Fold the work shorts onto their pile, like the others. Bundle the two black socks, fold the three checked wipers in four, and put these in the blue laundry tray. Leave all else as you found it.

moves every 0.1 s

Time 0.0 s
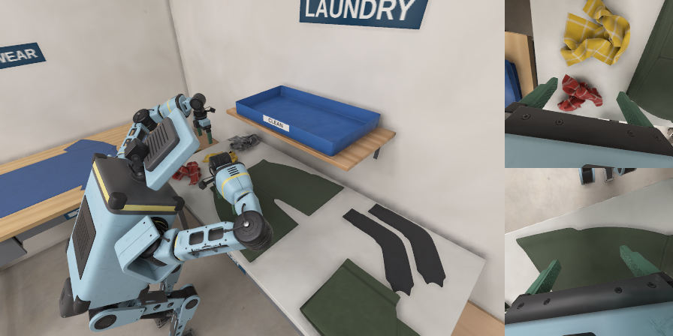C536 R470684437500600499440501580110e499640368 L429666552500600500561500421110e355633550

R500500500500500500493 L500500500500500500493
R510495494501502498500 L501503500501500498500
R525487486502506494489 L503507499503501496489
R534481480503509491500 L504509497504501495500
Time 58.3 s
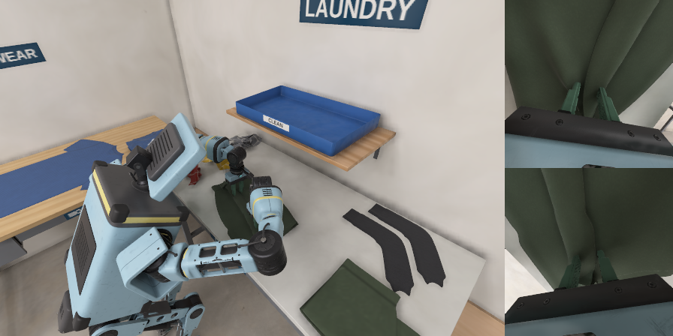C536 R503709429494600494588508547032e509649355 L475707485493600496421492439032e408648518

R500502500 L500502499
hold
R500501500 L500502500
R500501500
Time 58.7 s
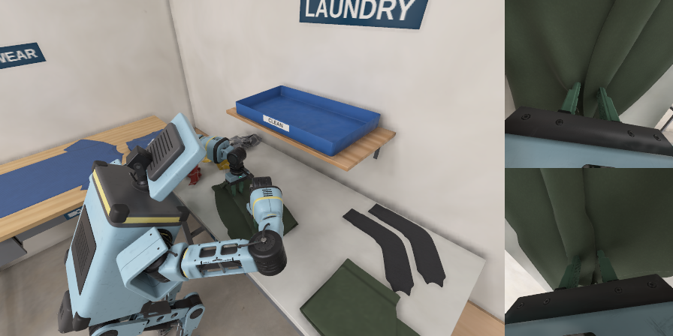C536 R503709429494600494588508547032e509649355 L475708484493600496421492439032e408649518

R500502500 L499502500
hold
L500501500
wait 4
R500501500 L500501500
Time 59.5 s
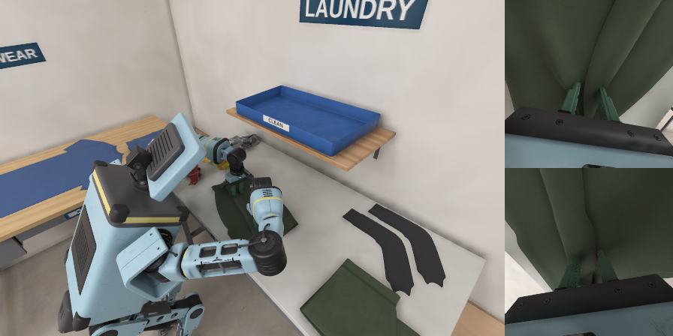C536 R503710429494600494588508547032e509649355 L475709484493600496421492439032e408649518

R500502500
L500502500
R500502500 L500502500
L500502500
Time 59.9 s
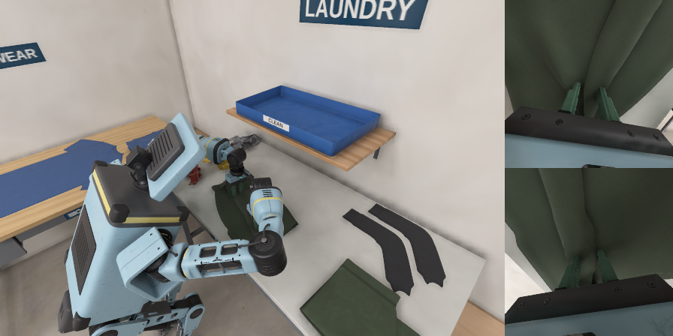C536 R503710429494600494588508547032e509650355 L475709484493600496421492439032e408649518

R500502500 L500502500
hold
R499502500 L500502500
hold
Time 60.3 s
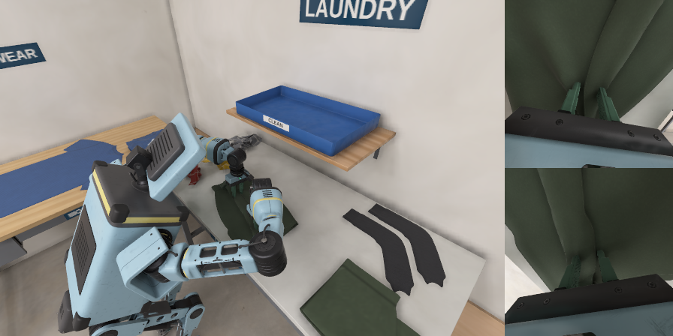C536 R503711429494600494588508547032e509650355 L475710484493600496421492439032e408650518

R500502500 L500502500
hold
R500502500
L499501500
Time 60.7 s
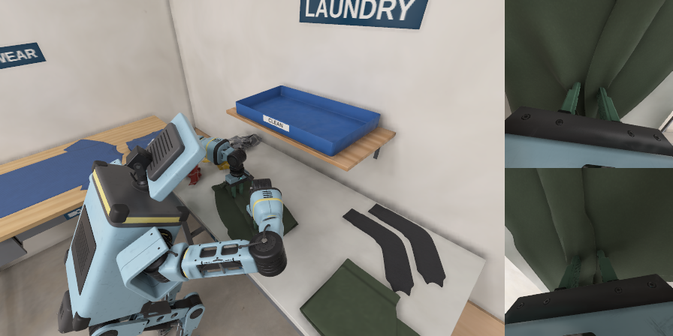C536 R503712429494600494588508547032e509650355 L475710484493600496421492439032e408650518

R500501500
R500501500 L500501500
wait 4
L500501500
R500501500
hold
R500501499500500500493 L500501500499500500492
